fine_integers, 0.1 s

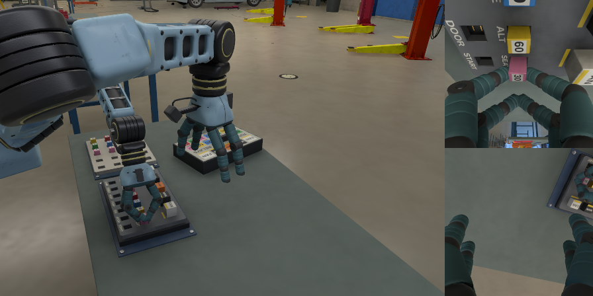R 331 -397 274, 0 0 -100, 0 100 0, 112, tips 19 -66 131, 19 66 131, -19 66 131, -19 -66 131. L 286 -206 46, -14 -43 -89, 95 -31 0, 12, tips 18 13 129, 19 -15 130, -19 -5 127, -19 4 127. Base. Camera -56 -840 599, 61 64 -46, 73 -68 2
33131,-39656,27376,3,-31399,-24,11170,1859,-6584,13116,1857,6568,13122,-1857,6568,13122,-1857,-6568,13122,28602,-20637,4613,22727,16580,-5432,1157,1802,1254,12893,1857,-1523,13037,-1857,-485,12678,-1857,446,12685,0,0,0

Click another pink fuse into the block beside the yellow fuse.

33173,-39677,27361,3,-31402,-15,11170,1859,-6583,13117,1857,6567,13123,-1857,6567,13123,-1857,-6567,13123,28665,-20711,3173,22718,16590,-5427,0,1902,-1746,11093,1857,3089,9336,-1857,2928,9729,-1857,-2968,9635,10,-14,-1
